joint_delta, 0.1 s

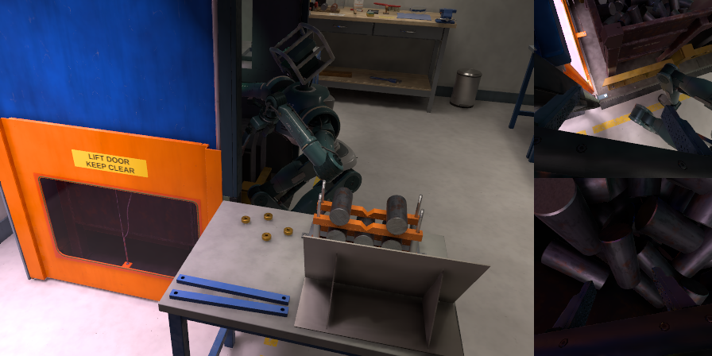R joints 86 49 -122 69 115 -63 -1, 480 -357 525, -16 17 -97, 19 -96 -20, 77. L joints 74 72 -32 129 116 -94 -1, 331 218 905, 23 -47 -85, -90 -44 0, 110. Torso joints 139. Base. Camera 832 1716 1621, -30 -82 -49, -94 34 3

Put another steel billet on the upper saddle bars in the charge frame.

R491488484521465533549494 L500500500499500500500500 B500500500
